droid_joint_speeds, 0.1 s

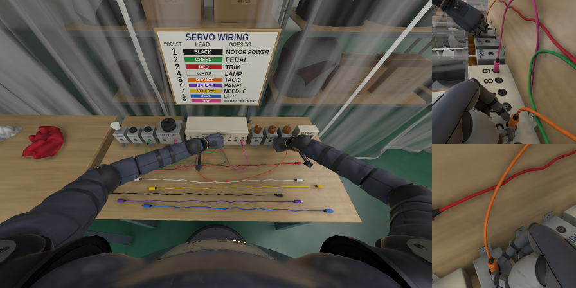R joints 37 54 -63 87 36 -41 -74, 595 -377 51, 72 -50 -49, 3 72 -69, 4, tips 17 33 124, 16 58 125, 6 45 63, -10 43 56, -22 42 51. L joints 44 25 -77 81 21 -21 -24, 601 -3 54, 72 0 -70, -4 100 -5, 4, tips 14 -33 124, 16 -59 126, 6 -45 63, -10 -43 56, -22 -42 51. Torso joints 797. Base. Head 0 54. Camera 125 -1 698, 58 0 -81, 0 -100 0

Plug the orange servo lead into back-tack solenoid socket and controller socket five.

[-0.14, 0.12, 0.19, 0.56, -0.35, -0.38, 0.63, 0.88, -0.010, -0.021, 0.006, -0.008, 0.036, 0.004, 0.001, 0.000, 0.021, 0.001, -0.011, 0.023, -0.003, -0.010, 0.009, -0.18, 0.12, 0.30, 0.53, -0.26, -0.52, 0.21, 0.89, 0.000, 0.022, 0.008, 0.002, -0.028, 0.007, 0.001, 0.000, 0.022, 0.001, 0.004, 0.014, -0.003, 0.010, 0.010, 0.000, 0.000, 0.000, 0.00, 0.00, 0.00]
